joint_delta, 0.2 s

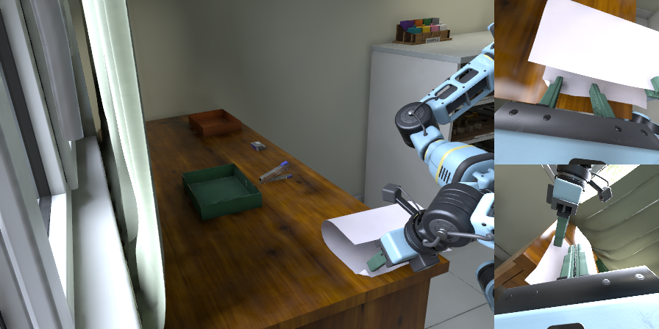R joints 89 -4 -113 100 144 89 -146, 441 166 60, 91 42 0, 15 -34 93, 2. L joints 92 62 -78 106 91 -45 -30, 528 224 16, 26 -57 -78, -91 -42 0, 50. Torso joints 341. Base. Camera 724 878 492, 7 -92 -38, -100 -5 -6

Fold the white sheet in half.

R505458437432517511397498 L499498498498498500500500 B500500500
